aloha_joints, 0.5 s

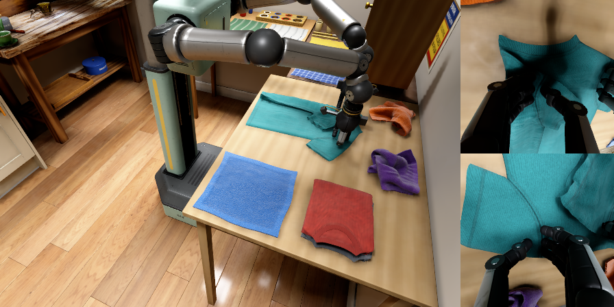R joints 104 13 -123 56 -61 36 50, 687 -116 823, 0 21 -98, 0 98 21, 13, tips 0 -17 145, 23 14 146, 0 14 147, -23 14 147. L joints 107 5 -131 60 -50 40 -115, 676 42 823, 0 -21 -98, 0 -98 21, 8, tips 0 14 145, 23 -11 146, 0 -11 146, -23 -12 146. Torso joints 605. Base. Camera 614 -1000 1508, -28 66 -70, 92 39 1
[1.869, 0.083, -2.280, 1.041, -0.869, 0.692, -2.012, 0.06, 0.000, 0.014, 0.145, 0.023, -0.011, 0.146, 0.000, -0.011, 0.146, -0.023, -0.012, 0.146, 1.810, 0.220, -2.151, 0.984, -1.066, 0.622, 0.868, 0.11, 0.000, -0.017, 0.145, 0.023, 0.014, 0.146, 0.000, 0.014, 0.147, -0.023, 0.014, 0.147, 0.605, 0.000, 0.000, 0.000]

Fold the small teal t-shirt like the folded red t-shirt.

[1.870, 0.117, -2.293, 1.057, -0.863, 0.690, -2.032, 0.08, 0.000, 0.014, 0.145, 0.023, -0.014, 0.147, 0.000, -0.014, 0.147, -0.023, -0.014, 0.147, 1.804, 0.218, -2.153, 0.980, -1.064, 0.622, 0.868, 0.13, 0.000, -0.020, 0.146, 0.023, 0.014, 0.146, 0.000, 0.014, 0.146, -0.023, 0.014, 0.146, 0.605, 0.000, 0.000, 0.000]
